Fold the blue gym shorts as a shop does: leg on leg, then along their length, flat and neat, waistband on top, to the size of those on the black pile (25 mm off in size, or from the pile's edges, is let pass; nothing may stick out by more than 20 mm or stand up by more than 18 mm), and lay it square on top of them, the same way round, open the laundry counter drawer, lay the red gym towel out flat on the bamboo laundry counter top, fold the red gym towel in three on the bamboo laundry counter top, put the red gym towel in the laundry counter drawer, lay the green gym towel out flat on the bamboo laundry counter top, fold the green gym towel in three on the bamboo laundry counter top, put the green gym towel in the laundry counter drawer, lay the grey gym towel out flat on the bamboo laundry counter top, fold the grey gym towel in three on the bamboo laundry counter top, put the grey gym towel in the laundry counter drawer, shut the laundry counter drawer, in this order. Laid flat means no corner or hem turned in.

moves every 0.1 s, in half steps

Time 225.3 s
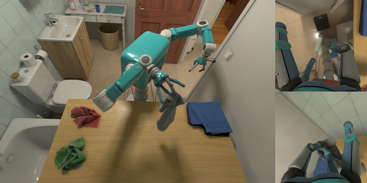C555 R549632342563518425489598514002t500495625i577500622m500511625r425500622e463648339 L638704458500600500546500411050t500532623i596500608m500468623r404500608e645653531

hold
hold
R499496502505500503500
R498498504510500508500
R497500505512500511500
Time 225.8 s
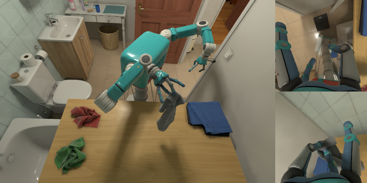C555 R549632343563522425486597517002t500495625i577500622m500511625r425500622e466648338 L638704458500600500546500411050t500532623i596500608m500468623r404500608e645653531

R496502507514500512500
R493502508514500512500e515492497
R493506508514500512500e503486504
R492508510516500513500e500486504
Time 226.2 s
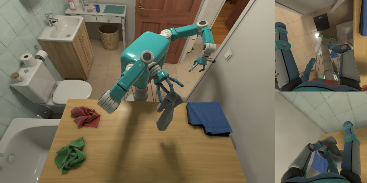C555 R548633344560536429476593527002t500495625i577500622m500511625r425500622e469646337 L638704458500600500546500411050t500532623i596500608m500468623r404500608e645653531

R492512511517500514500e501488503
R489514512519500515500e500488504
R488516514519500515500e501490503
R487520516519500515500e502494501
